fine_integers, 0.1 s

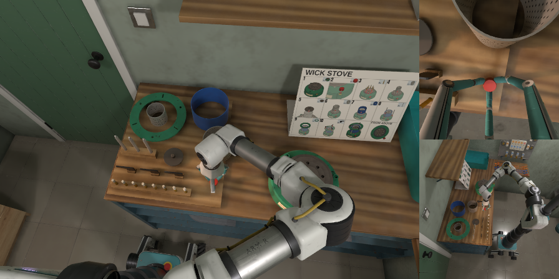R 421 -260 888, 0 0 -100, -38 -92 0, 26, tips 0 -18 199, 18 10 199, -18 11 199. Base. Camera 109 -331 1893, 44 10 -89, 14 -99 -4
42057,-25961,88773,-30800,6105,40,2642,0,-1767,19853,1800,958,19901,-1774,1080,19907,0,0,0

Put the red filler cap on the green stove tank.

41668,-27393,92038,-30793,6102,17,1185,0,-821,19562,367,186,19378,-403,305,19393,4,-9,0
